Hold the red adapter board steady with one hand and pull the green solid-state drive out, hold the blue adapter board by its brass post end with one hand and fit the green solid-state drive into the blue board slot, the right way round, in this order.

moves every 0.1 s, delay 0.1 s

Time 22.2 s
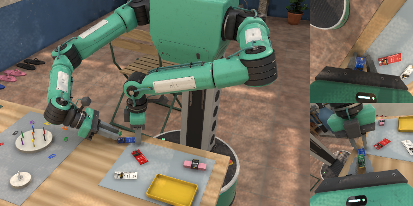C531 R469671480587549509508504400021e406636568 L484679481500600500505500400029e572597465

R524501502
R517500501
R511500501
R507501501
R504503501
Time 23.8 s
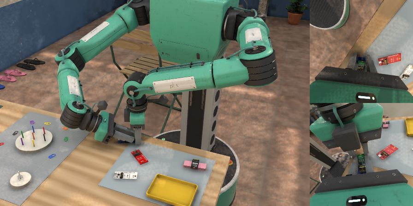C531 R481674480587548510509505400021e409640565 L484679481500600500505500400029e572597465

hold
L501499500
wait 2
R500499500
hold
R498500501
R496500501
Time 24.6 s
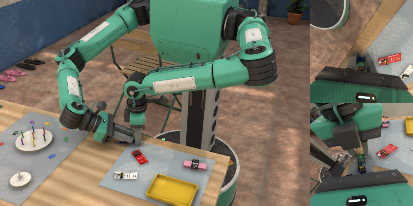C531 R480674480587548510509505400021e409640565 L484679481500600500505500400029e572597465

R495501501 L501499501
R494502501
R493502501
R491503501
R490503501
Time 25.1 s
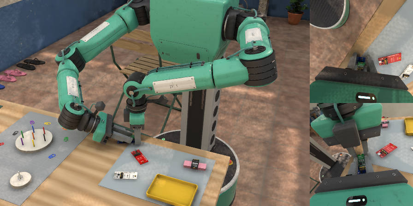C531 R479674480588547510509504400021e409640566 L483679481499600500505500400029e572597465

R491503501
hold
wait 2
R495502501
R497501501
R500500501
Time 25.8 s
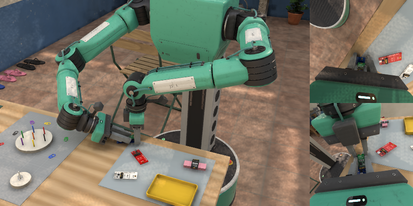C531 R478674480588547510509504400021e409640566 L483679481499600500506500400029e572597465

R502499501
R504499501
R505498501
R504498501
hold
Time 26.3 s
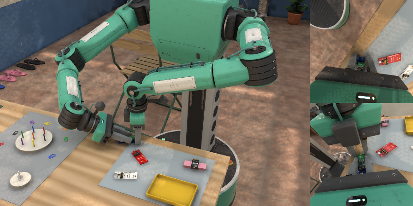C531 R479674480587548510508504400021e409640566 L483679481500600500505501400029e572597465

hold
R502498501500500500515 L499500501500500500521
hold
hold
hold
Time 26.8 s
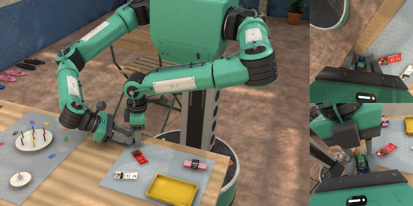C531 R480674480587548510508505400036e409640566 L484679481500600501505501400050e572597465

R500498501 L501499501
R493494500
R483490499 L501498501
R472484499 L500491501
R463480499499500500500 L500482501
